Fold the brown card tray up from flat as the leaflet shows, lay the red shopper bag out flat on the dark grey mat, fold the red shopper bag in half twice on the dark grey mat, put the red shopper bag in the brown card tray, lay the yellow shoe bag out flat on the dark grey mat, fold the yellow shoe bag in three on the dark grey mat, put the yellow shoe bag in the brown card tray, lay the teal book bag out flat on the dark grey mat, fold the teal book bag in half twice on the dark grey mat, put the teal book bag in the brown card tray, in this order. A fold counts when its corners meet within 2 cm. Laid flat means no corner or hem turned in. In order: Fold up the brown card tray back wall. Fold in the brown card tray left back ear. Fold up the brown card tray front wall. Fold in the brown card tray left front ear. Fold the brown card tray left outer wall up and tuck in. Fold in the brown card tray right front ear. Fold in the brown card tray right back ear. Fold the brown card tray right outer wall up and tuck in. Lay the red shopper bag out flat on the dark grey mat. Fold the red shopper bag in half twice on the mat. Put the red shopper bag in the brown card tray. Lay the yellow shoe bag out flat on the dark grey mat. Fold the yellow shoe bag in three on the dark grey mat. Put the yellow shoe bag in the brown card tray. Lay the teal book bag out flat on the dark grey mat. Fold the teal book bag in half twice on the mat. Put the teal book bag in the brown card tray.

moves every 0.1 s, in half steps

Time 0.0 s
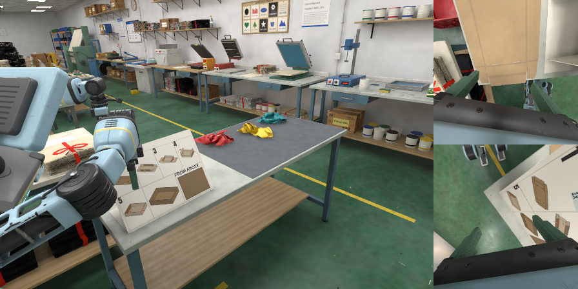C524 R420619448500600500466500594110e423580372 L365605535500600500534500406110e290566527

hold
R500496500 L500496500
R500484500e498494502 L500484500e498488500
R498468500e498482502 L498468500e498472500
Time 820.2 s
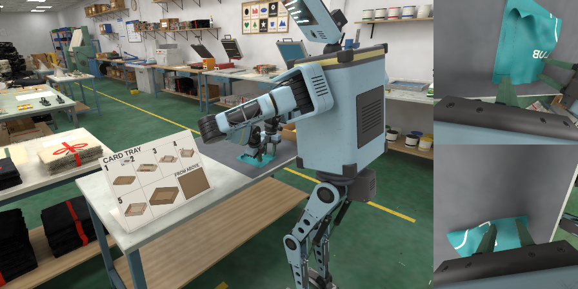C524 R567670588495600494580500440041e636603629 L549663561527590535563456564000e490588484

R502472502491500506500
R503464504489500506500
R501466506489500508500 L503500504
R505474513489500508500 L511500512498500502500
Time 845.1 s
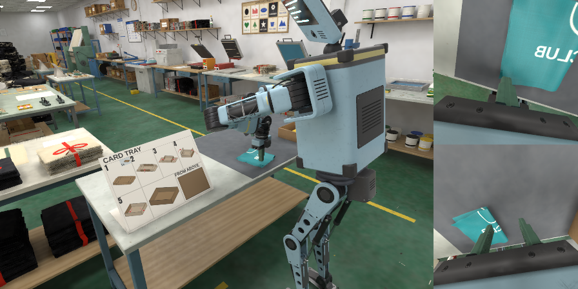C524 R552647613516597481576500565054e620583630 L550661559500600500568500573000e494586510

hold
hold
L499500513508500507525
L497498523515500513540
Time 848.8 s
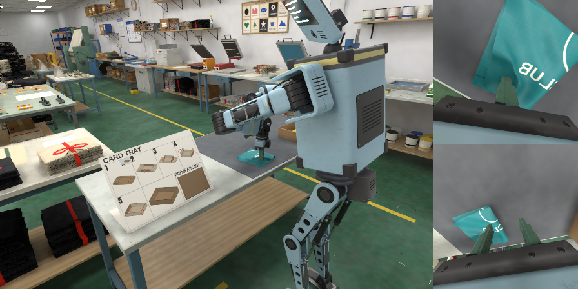C524 R552648613516597481576500565054e620583630 L553669574499600499542501591000e502594520

hold
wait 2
L499502506
L500502510
L501502514
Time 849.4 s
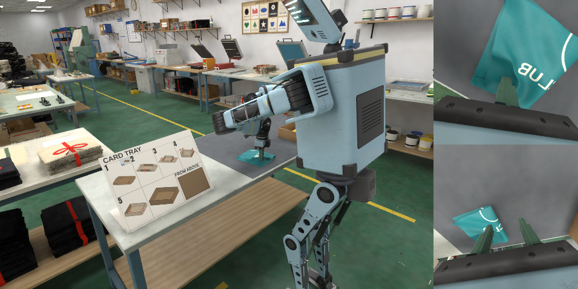C524 R552647613516597481576500565054e620583630 L553669575499600499542501591000e502594521

L501502514
hold
hold
hold
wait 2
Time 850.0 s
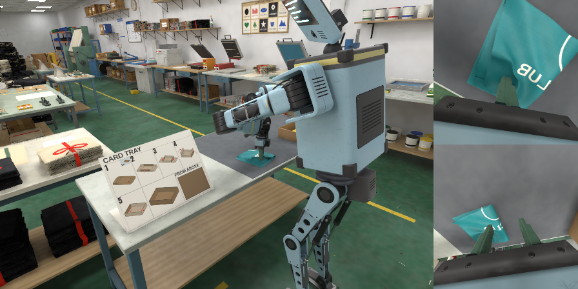C524 R552648613516597481576500565054e620583630 L553669577499600499542501591000e503594522

L500488500
L500476498
L499476486
L499482474
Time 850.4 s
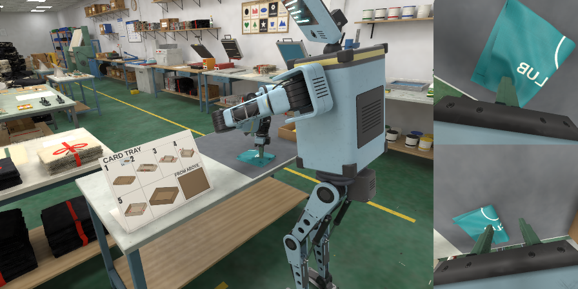C524 R552647614516597481576500565054e620583630 L553665575499600500542501591000e502593521

L499484467
L499486467
L498492480
hold
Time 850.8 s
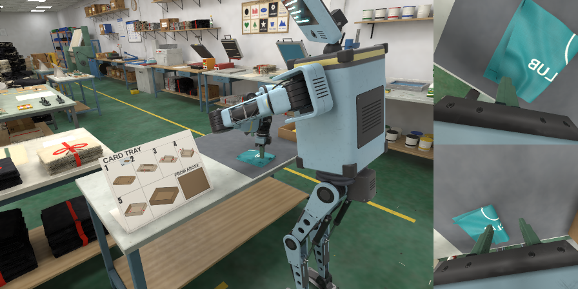C524 R552647613516597481576500565054e620583630 L553663570500600500542500591000e499591517

hold
L500500500
L501500496500498500500
L503502485500492500500
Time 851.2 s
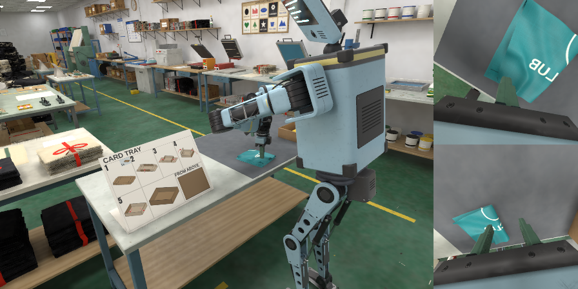C524 R552648614516597481576500565054e620583630 L553662569500600500541500591000e499591517

L505506474500486500500
L506508470500486500500
L506510472500486500500
L505512485
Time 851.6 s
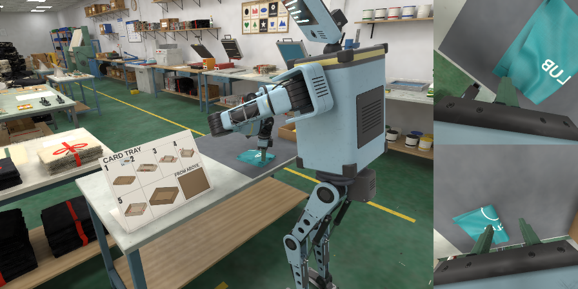C524 R552648613516597481576500565054e620583630 L554664563500600500532500595000e498593513

L502514498
L499512506
L500510510
L500508510
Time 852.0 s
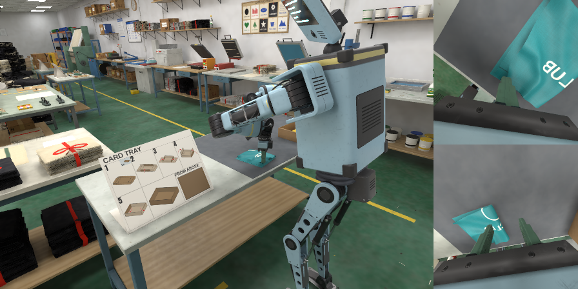C524 R552648613516597481576500565054e620583630 L554667564500600500531501595000e499595513

L500508510
L500508510
L502508508
L501508506
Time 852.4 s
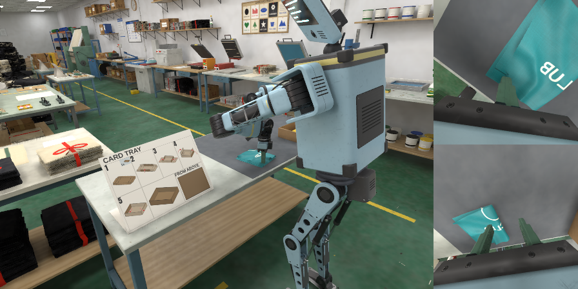C524 R552648614516597481576500565054e620583630 L554669566500600499531501595000e500596515

L501506504
L498504502
hold
hold
L500486500502498502500
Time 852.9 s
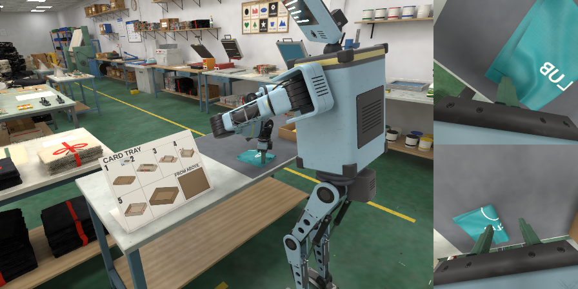C524 R552647613516597481576500565054e620583630 L554669566500600500531501595000e500596515

L498472502505498503515
L497472507512498508500e493484504
L496480509520498516529
L496484509525496521500
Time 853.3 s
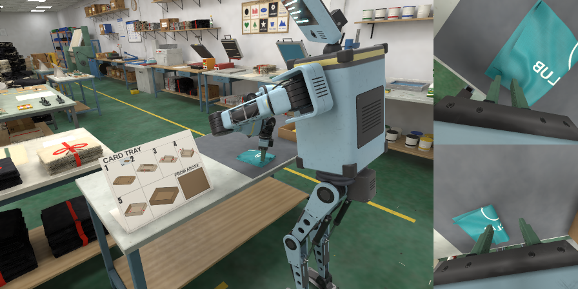C524 R552648613516597481576500565054e620583630 L554664568493599508530494595029e499594515

L496484511527496523521
L496484511530496524500
L496484511529496523500
L498490509517496513500
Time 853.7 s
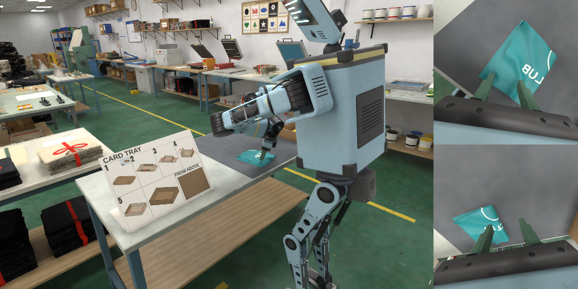C524 R552647614516597481576500565054e620583630 L553661570478594526529481594050e500595517

L498498502505498505500
hold
hold
hold
hold
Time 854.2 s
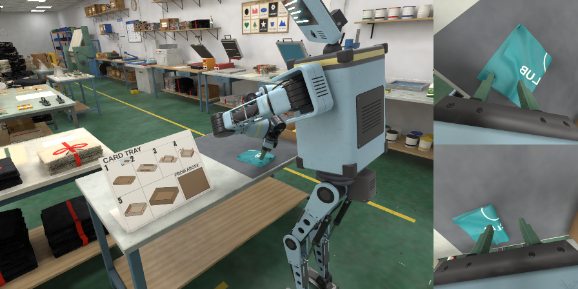C524 R552648613516597481576500565054e620583630 L553660570474591531529477593050e501596517

L501506494488502492484
L501510487478504482469
L503512485475504479500
L503510483473504479480
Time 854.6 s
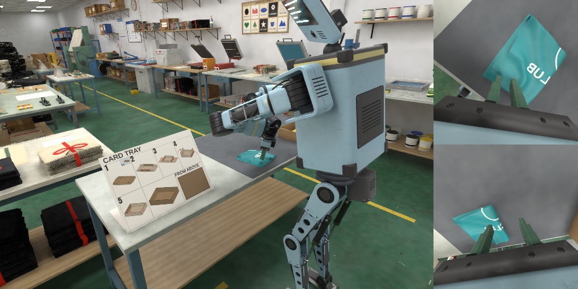C524 R552648613516597481576500565054e620583630 L553662567486598516529488595012e499594515

L503510483473504479500
L503510487477504480495
L502522489482502483500
L500530492488502490500
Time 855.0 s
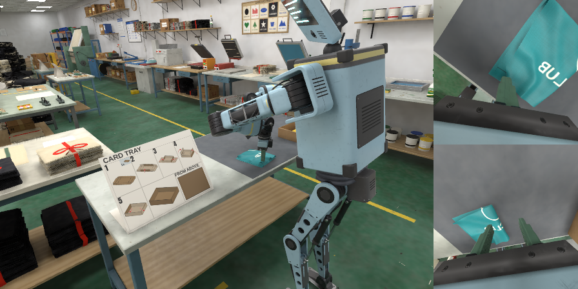C524 R552648613516597481576500565054e620583630 L553666565499600501530499595000e498593514

L501528496
L502518500500500498500
hold
hold
hold
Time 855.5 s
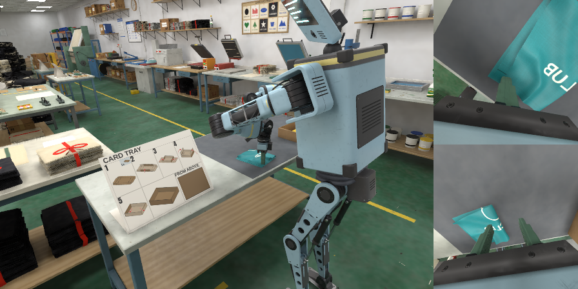C524 R552647613516597481576500565054e620583630 L554669565500600500531500595000e499595514

L496502493
L495502487
L494500483
L494500483
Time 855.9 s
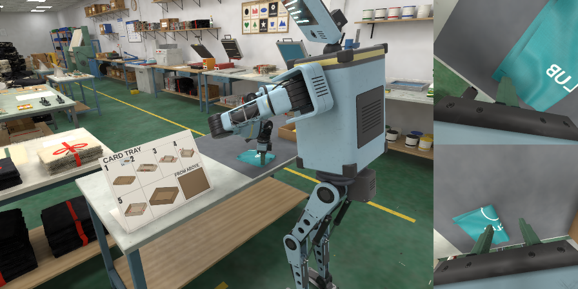C524 R552648614516597481576500565054e620583630 L553669562500600500531500595000e498595512

L492502483
L495500485
L495500485
L495502485
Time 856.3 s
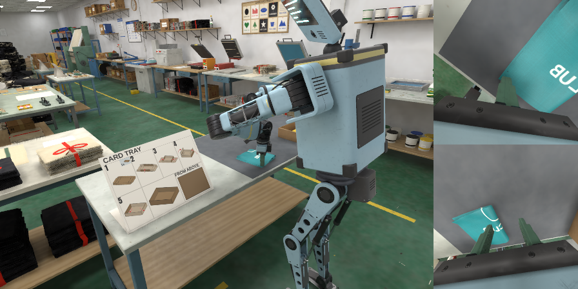C524 R552648613516597481576500565054e620583630 L551669559500600500531500595000e497594508

L496500491
hold
hold
hold
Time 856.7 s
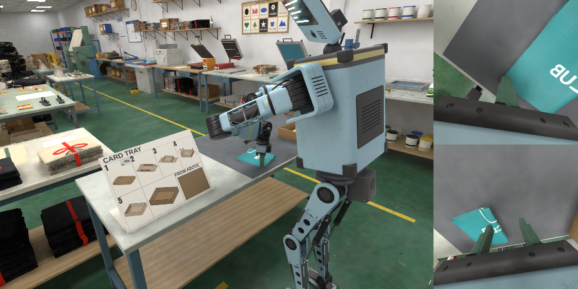C524 R552648613516597481576500565054e620583630 L551669558500600500531500595000e496594507

L500490502
L500480502500502502515
L498476509506506509500
L497478515513512514531
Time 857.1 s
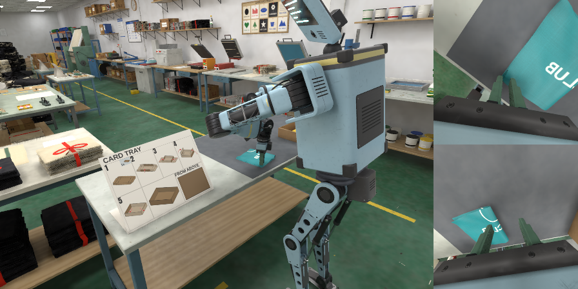C524 R552647613516597481576500565054e620583630 L551665559496600503534498594022e496593508

L498478521518516517500
L499478525521518520525
L499478525521520522500
L499478523519518521500
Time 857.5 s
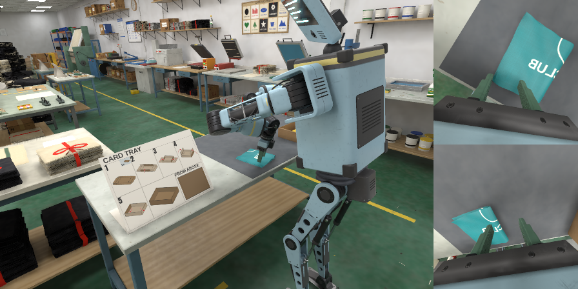C524 R552648613516597481576500565054e620583630 L551661563484597518546491588054e496591512

L499486515511512512500
hold
hold
hold
hold
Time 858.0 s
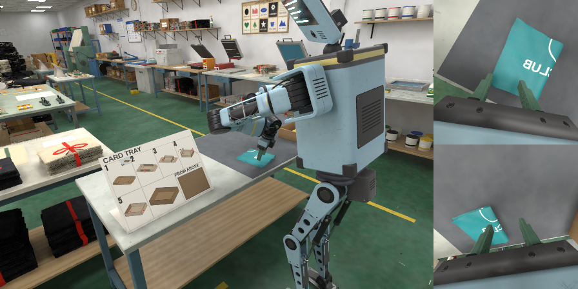C524 R552648613516597481576500565054e620583630 L550659565480595523551490585054e497591514

R493514485498496498500 L519498525496508503503
R485526468497492496504 L539494551493516504504
R484532461497490496500 L548492562490518502500
R484530462497490496500 L548492562490518502500
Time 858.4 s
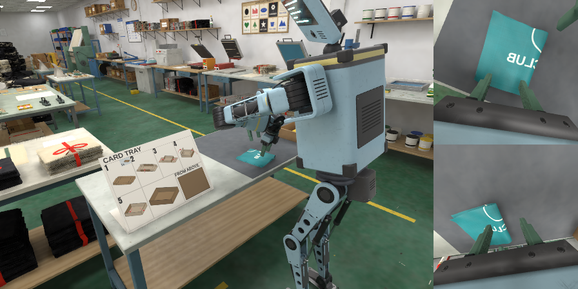C524 R549653607519596480572500569058e615585626 L559658576481596520560496580058e503590525

R484530462497490496500 L549494559490518502500
R486528464498490498500 L544494554492518502500
R491518477498494498500 L527494533496512501500
hold
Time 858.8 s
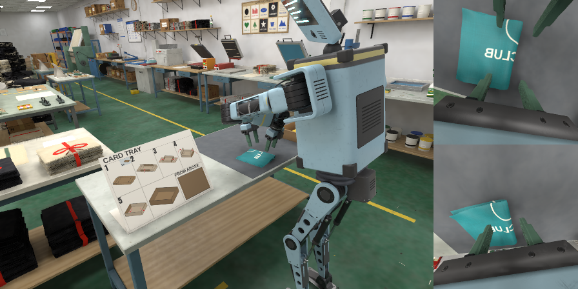C524 R547658601522595480568500573058e610588620 L566657585481597517568500573058e511589537

hold
R500500500
R500504502500498502500 L500504502
R497526505496498503500 L506526509496498503500
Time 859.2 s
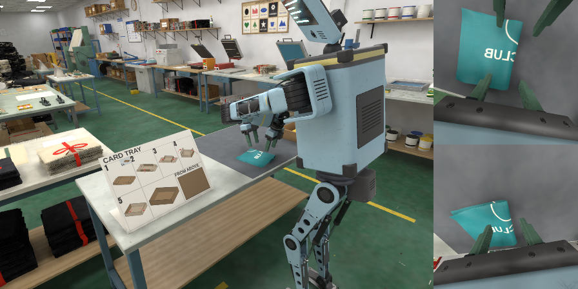C524 R546658601521596480568501574058e610588620 L566658585481597517568500573058e511589537

R493546508495496505500 L511546514495496505500
R493550506 L508548511
R496540503498498502500 L503540505498498502500
R498530500 L500530500
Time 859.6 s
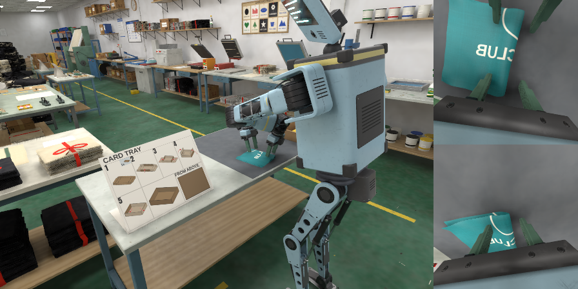C524 R545668602520595477566504575058e609593616 L568668587478597514566504575058e517594539

R500520500 L502520500
R500510500 L500510500
hold
hold
hold
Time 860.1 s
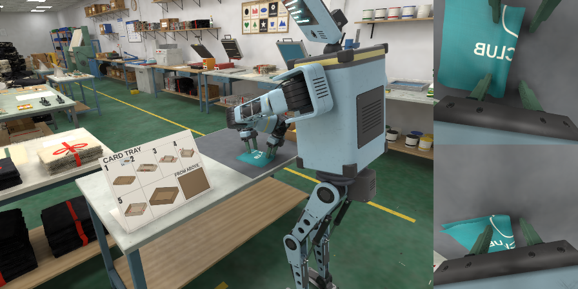C524 R545670602519595477566504575058e608594615 L568669587478596514566504575058e517595539

R497506496500502500494 L497506496500502500494
R492506493500502500484 L494506493498502500484
R492508493500500500500 L489506488
R495508495498500500490 L490506490498500500489
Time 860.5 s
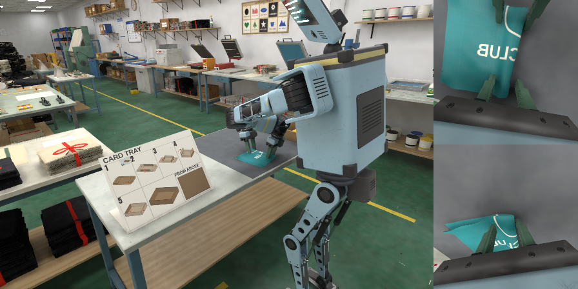C524 R544670600518595476566506575035e608594614 L567669585477596514567505574035e516595539

R492508493 L490506490496498503500
R495508495498500502490 L492506491496500503489
R492508491497500505500 L489506488495500503500
R492508493496502503490 L490506490495500503490
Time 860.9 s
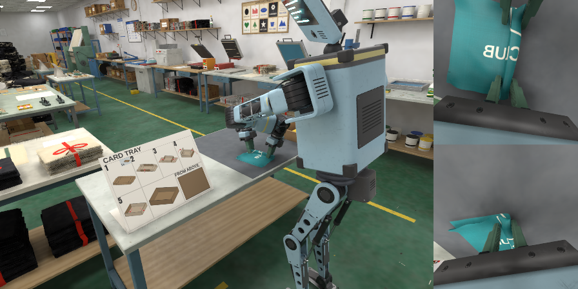C524 R542670599516595474566510574019e607594613 L565669583475596511567509574015e516594539

R492508489498502502490 L488506490496500503490
R489508486498500500491 L490508490498500500493
R489508486498500500491 L489508488498498500493
R489510486500500502493 L489508488498498500494
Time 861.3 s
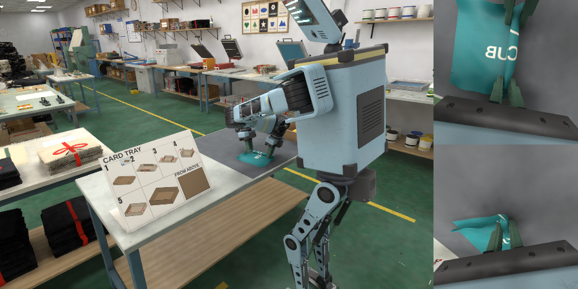C524 R541669598516595473567510574014e606594612 L564669583474596510566510574012e515594538

R494508489500500502493 L490508490498500500494
R494504491500500500493 L492504491500500500494
R494482493505500495500 L492482493503500495500
R494462493509500492500 L492462493509500492495
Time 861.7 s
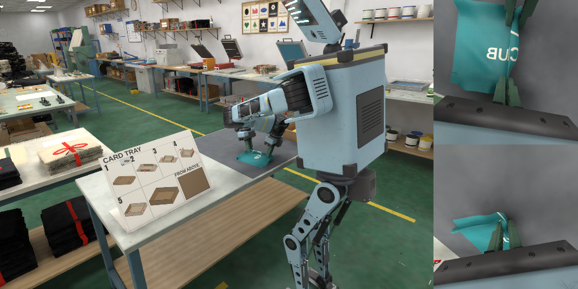C524 R541667597518595476567507574012e605594612 L563666581476596512567507574004e513593537

R495466497507500494500 L495466497507500492500
R500486500504500497500 L502488500502500498500
hold
hold
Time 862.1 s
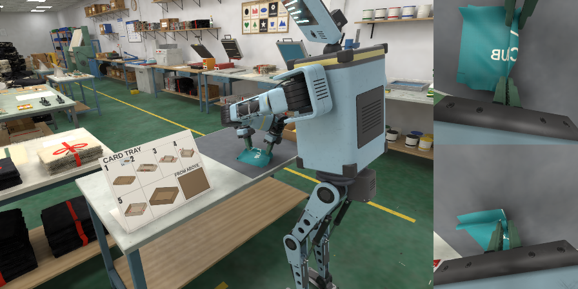C524 R540664597520596478567503574012e604591612 L563663581478596515567504574004e511591535

hold
hold
L500500500
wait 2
R498470498500504500500 L492470491504506497500
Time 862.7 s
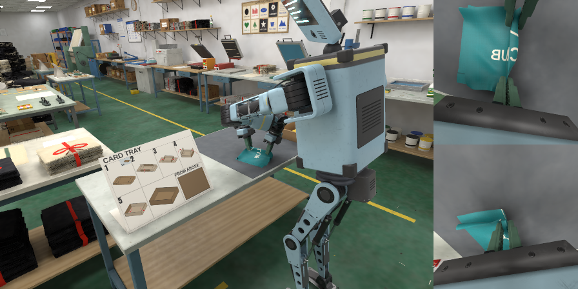C524 R540664597520596478567503574012e604591612 L563663582478596514567504574004e511591535

R498440498502510500500 L485440485507512494500
R496426499504512499500 L480426484507514494500
R500430498504512497500 L484430483505512495500
R505430503502510498500 L492432491505510495500
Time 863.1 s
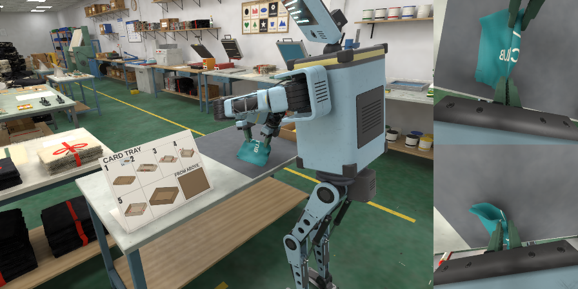C524 R540649597519596479573501569012e606584617 L559648578483596521574498568004e502582530

R514432507502510500500 L503434495505510495500
R524436509 L515436503504508497500
R531436512500504498500 L524438509502504498500
R538438517 L536440515
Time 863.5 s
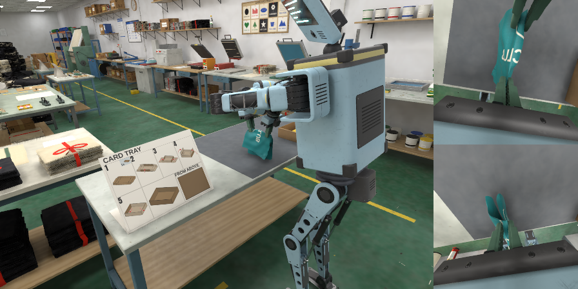C524 R544634599518596479576500565012e611578625 L562634578487596525577494563004e500574530

R543442520 L542440518
R547442521500500500500 L547440521
R545444519 L545446519
R529466510 L527468511
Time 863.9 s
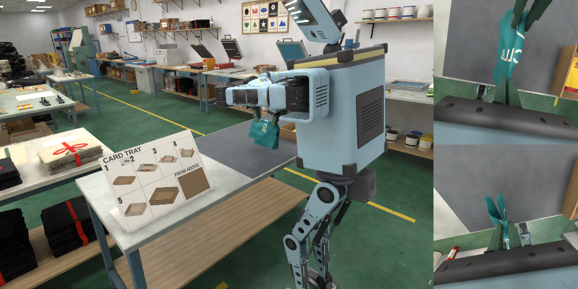C524 R554621603517596479576500565012e620572633 L572621582488596525577494563004e507568540

L509490502
L500500500500502500500
L498500500
hold
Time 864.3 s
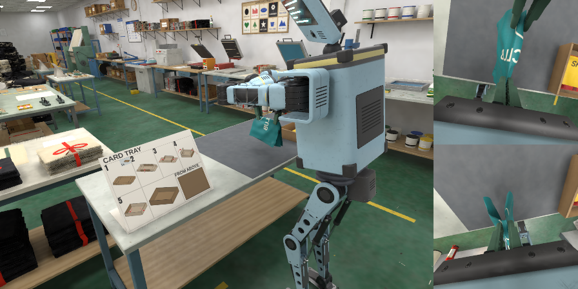C524 R555620603518596479576500565012e621572634 L573619583488596525578494563004e508567541

hold
R500500500
hold
hold
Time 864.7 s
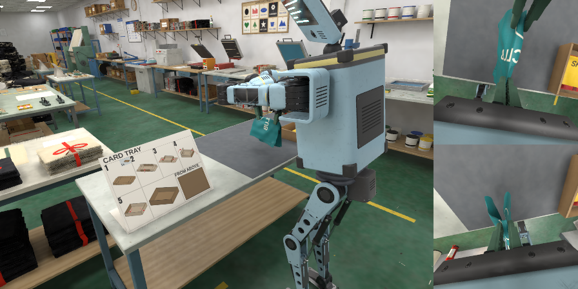C524 R555620603518596479576500565012e621572634 L573619583488596525578494563004e508567541

hold
hold
hold
hold
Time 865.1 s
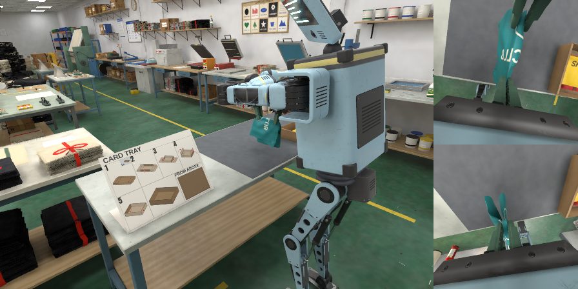C524 R555620603518596479576500565012e621572634 L573619583488596525578494563004e508567541

hold
hold
hold
hold
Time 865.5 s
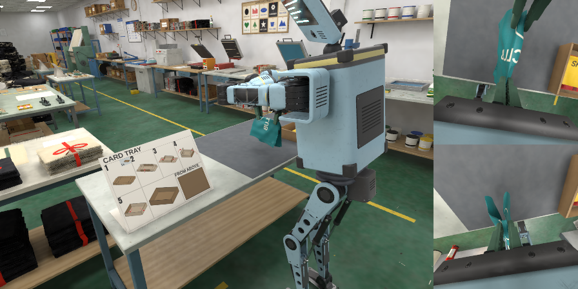C524 R555620603518596479576500565012e621572634 L573619583488596525578494563004e508567541

hold
hold
hold
hold
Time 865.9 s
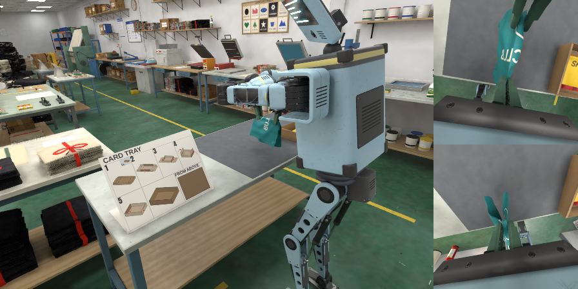C524 R555620603518596479576500565012e621572634 L573619583488596525578494563004e508567541

hold
hold
hold
hold
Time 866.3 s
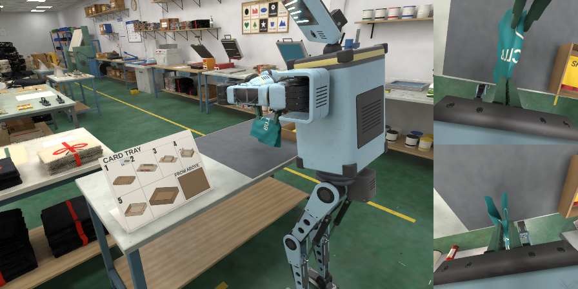C524 R555620603518596479576500565012e621572634 L573619583488596525578494563004e508567541

hold
hold
hold
hold
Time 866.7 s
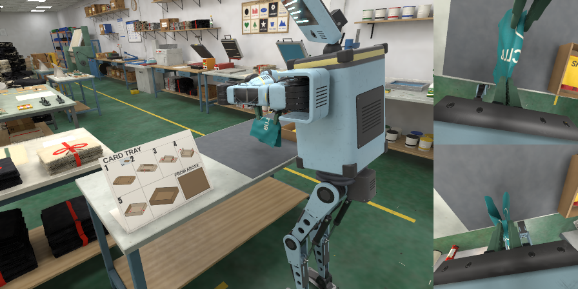C524 R555620603518596479576500565012e621572634 L573619583488596525578494563004e508567541

R485488489 L485488489
R473476479 L475478479
R480480482 L480482482
R494496493
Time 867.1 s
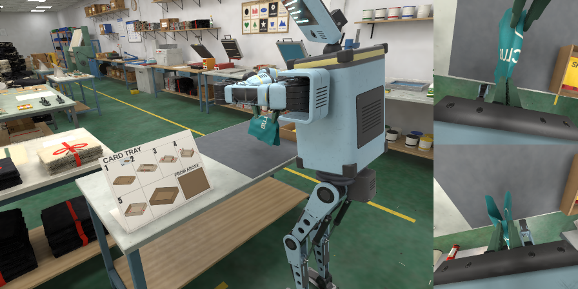C524 R552617600518596479576500565012e617570632 L569616579488596525578493563004e505565537

hold
hold
hold
hold
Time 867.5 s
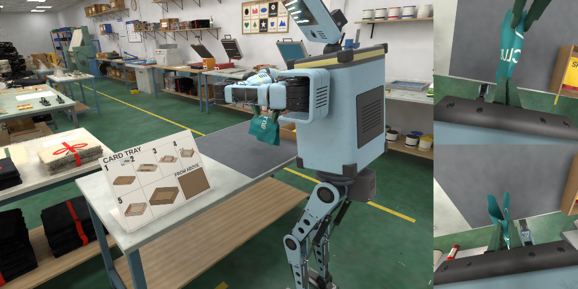C524 R552617600518596479576500565012e617570632 L570616580488596525578494563004e505565537

R498498498
L500500500
hold
hold
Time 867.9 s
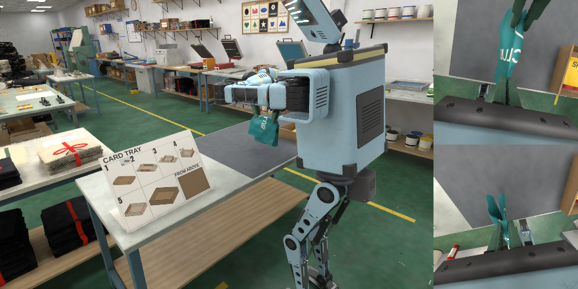C524 R552617600518596479576500565012e616570632 L569616580488596525578494563004e505565537

hold
B500498500
B500495500
L500500500 B500491500
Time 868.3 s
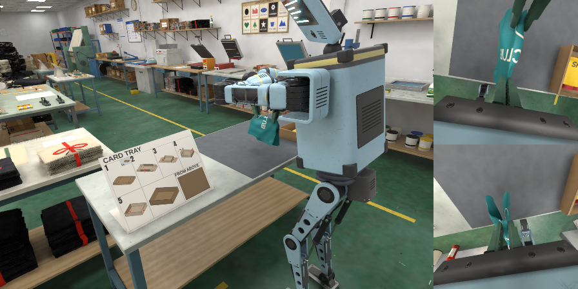C524 R552617601518596479576500565012e617570632 L570616580488596525578494563004e505565538

B500487500
B500483500
B500480500
B499477500
